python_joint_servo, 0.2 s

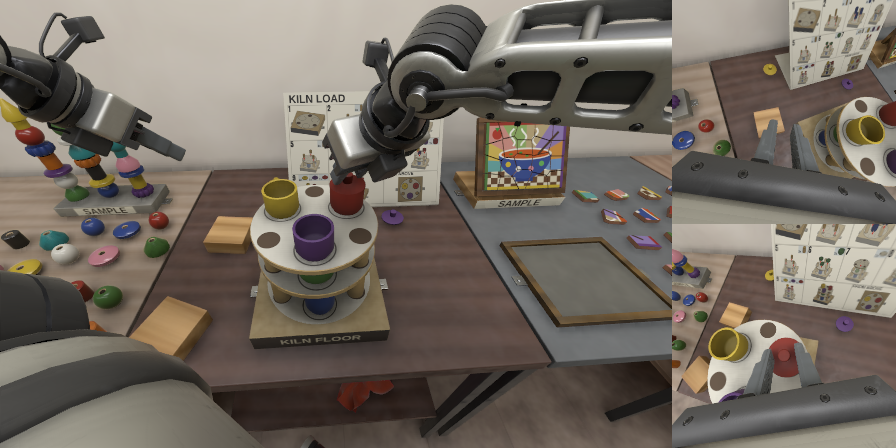R joints 111 -4 -97 87 -90 51 37, 419 212 256, 31 53 -79, 86 -50 0, 30. L joints 121 122 -86 131 -91 84 11, 301 467 276, 64 3 -77, 5 -100 0, 19. Torso joints 373. Base. Head 32 43. Camera 111 44 472, 63 39 -68, 53 -85 0
right.servo_j([1.936, -0.064, -1.699, 1.521, -1.579, 0.888, 0.654])
right.gripper.move(0.030)
left.servo_j([2.110, 2.129, -1.508, 2.282, -1.586, 1.465, 0.197])
left.gripper.move(0.019)
torso.move(0.373)
base.move(0.000, 0.000, 0.000)
head.move(0.555, 0.742)

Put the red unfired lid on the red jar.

right.servo_j([1.938, -0.065, -1.699, 1.521, -1.581, 0.889, 0.659])
right.gripper.move(0.032)
head.move(0.556, 0.739)
